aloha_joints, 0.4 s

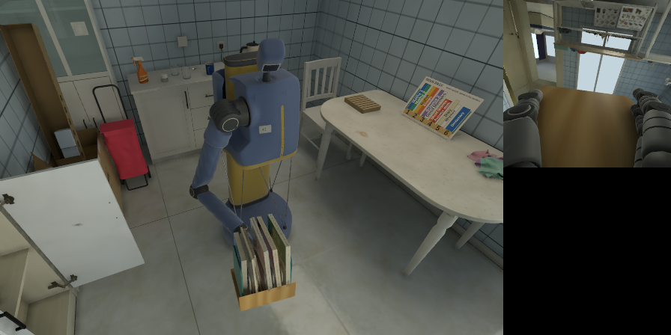R joints -14 18 -11 113 29 3 -84, 734 -362 646, 95 -19 24, 21 97 -7, 152, tips 0 -91 177, 15 90 178, -15 92 177. Torso joints 494. Base. Camera 1187 -648 1754, -68 34 -64, 44 90 1
[-0.240, 0.320, -0.187, 1.964, 0.499, 0.048, -1.460, 1.00, 0.000, -0.091, 0.177, 0.015, 0.090, 0.178, -0.015, 0.092, 0.177, 0.494, 0.000, 0.000, 0.000]

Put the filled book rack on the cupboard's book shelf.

[-0.285, 0.309, -0.088, 1.969, 0.577, -0.014, -1.451, 1.00, 0.000, -0.092, 0.177, 0.015, 0.090, 0.178, -0.015, 0.088, 0.180, 0.495, 0.000, 0.000, 0.000]
